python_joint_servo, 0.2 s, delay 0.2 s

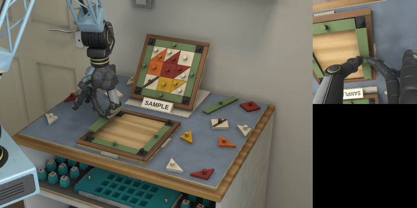R joints 4 24 29 127 -22 33 -66, 528 188 82, 1 0 -100, -31 95 0, 10, tips 0 -17 176, 30 109 170, 0 16 178, -30 109 169. Torso joints 483. Base. Camera -130 -1101 864, 49 73 -47, 82 -57 -2
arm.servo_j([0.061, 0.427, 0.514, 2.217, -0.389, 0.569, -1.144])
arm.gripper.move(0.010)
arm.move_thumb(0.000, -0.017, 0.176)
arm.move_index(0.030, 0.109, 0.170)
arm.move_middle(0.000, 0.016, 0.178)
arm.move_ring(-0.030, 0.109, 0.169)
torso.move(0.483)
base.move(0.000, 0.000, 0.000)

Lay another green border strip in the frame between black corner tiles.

arm.servo_j([0.038, 0.444, 0.474, 2.261, -0.445, 0.448, -1.107])
arm.gripper.move(0.000)
arm.move_thumb(0.000, -0.014, 0.175)
arm.move_index(0.030, 0.114, 0.165)
arm.move_middle(0.000, 0.011, 0.176)
arm.move_ring(-0.030, 0.109, 0.168)
